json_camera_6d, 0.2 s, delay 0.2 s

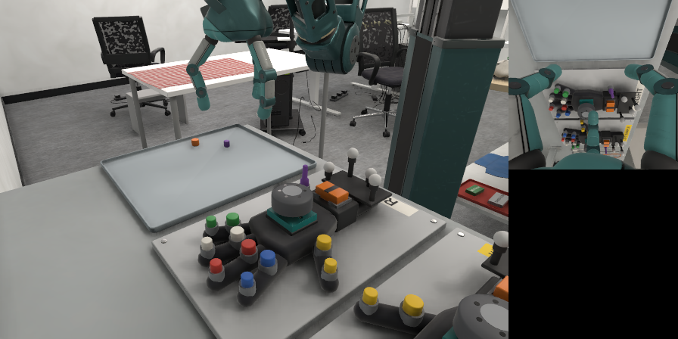R -20 -110 540, 3 88 47, 100 -6 6, 100, tips 0 -58 152, 50 29 152, -50 29 153. Base. Camera 332, -3 -88 -47
{"arm": {"position": [-0.020, -0.110, 0.540], "rotation": [-0.082, -0.463, 0.882, 0.996, -0.060, 0.061], "gripper": 0.100, "thumb": [0.000, -0.058, 0.152], "index": [0.050, 0.029, 0.152], "middle": [-0.050, 0.029, 0.153]}, "base": [0.000, 0.000, 0.000]}

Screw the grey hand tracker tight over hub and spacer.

{"arm": {"position": [-0.036, -0.120, 0.572], "rotation": [-0.132, -0.466, 0.875, 0.991, -0.084, 0.104], "gripper": 0.100, "thumb": [0.000, -0.058, 0.152], "index": [0.051, 0.029, 0.152], "middle": [-0.051, 0.029, 0.153]}, "base": [0.000, 0.000, 0.000]}
